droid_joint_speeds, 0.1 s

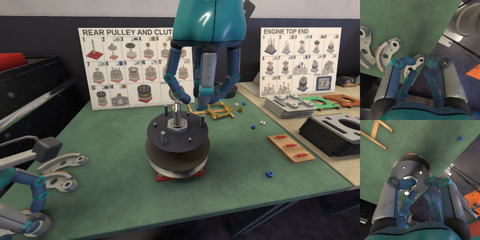R joints 101 40 -91 120 -83 71 109, 331 -73 178, 1 0 -100, -98 19 -1, 26, tips 0 -20 121, 19 0 121, 0 20 120, -19 0 121. L joints 101 46 -132 140 -123 44 9, 246 212 45, -2 0 -100, -37 -93 1, 26, tips 0 19 123, 20 0 123, 0 -20 123, -19 0 123. Torso joints 465. Base. Head -9 38. Camera 162 -14 271, 78 -13 -62, -16 -99 0

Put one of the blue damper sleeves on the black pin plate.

[-0.32, 0.45, -0.29, 0.56, -0.57, -0.17, -0.08, 0.80, 0.000, -0.011, -0.002, 0.000, 0.000, 0.000, 0.000, 0.000, 0.000, 0.000, 0.000, 0.000, 0.00, 0.01, -0.01, 0.00, 0.00, -0.01, -0.01, 0.79, 0.000, 0.000, 0.000, 0.000, 0.000, 0.000, 0.000, 0.000, 0.000, 0.000, 0.000, 0.000, 0.000, 0.000, 0.000, 0.00, 0.00, 0.00]
